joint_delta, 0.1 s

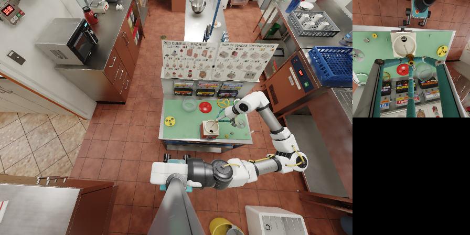R joints 60 80 -43 119 -80 95 157, 385 -291 1222, 11 21 -97, 45 86 23, 14, tips 0 -14 199, 11 6 200, -12 6 200. Torso joints 525. Base. Camera 33 -8 2027, 40 3 -92, 6 -100 -1

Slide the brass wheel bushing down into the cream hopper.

R493512499517489481506487t500506498i495496498m505496498 B500500500
